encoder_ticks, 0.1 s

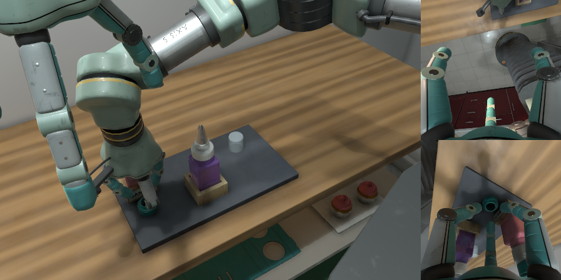R joints 94 -3 -113 66 -107 87 -119, 558 44 63, 6 -7 -100, 95 -32 8, 40, tips 0 -28 146, 24 14 147, -24 14 147. L joints 122 37 -88 105 -106 129 -64, 415 167 377, 0 0 -100, 0 -100 0, 142, tips 0 82 147, 71 -41 147, -71 -41 147. Torso joints 391. Base. Camera 165 262 562, 53 -52 -67, -74 -67 -5
3115,2014,762,2799,830,3033,694,40,0,-28,146,24,14,147,-24,14,147,3436,2469,1044,3248,847,3512,1323,142,0,82,147,71,-41,147,-71,-41,147,391,0,0,2048

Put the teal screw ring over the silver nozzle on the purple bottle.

3111,2014,762,2798,827,3029,697,40,0,-28,146,24,14,147,-24,14,146,3436,2469,1044,3248,847,3512,1322,142,0,82,147,71,-41,147,-71,-41,147,391,0,0,2048
